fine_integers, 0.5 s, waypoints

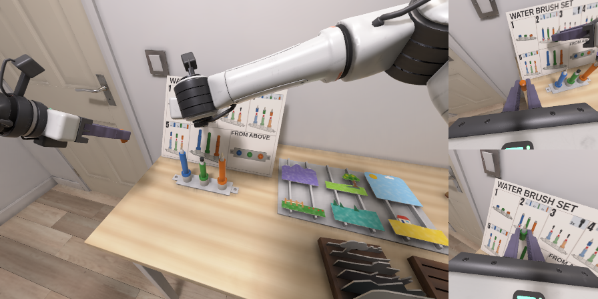R 642 -48 1040, 86 -8 -50, -9 -100 0, 19. L 582 177 1028, 63 -44 -64, -57 -82 0, 16. Base. Head -12 38. Camera 155 -18 1270, 77 -16 -62, -21 -98 0
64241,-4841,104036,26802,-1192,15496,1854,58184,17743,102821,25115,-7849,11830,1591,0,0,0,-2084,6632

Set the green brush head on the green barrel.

53338,-3123,101537,26794,-1196,15495,1256,51544,12272,98241,21639,-12722,10173,0,-4,3,1,-2080,6631
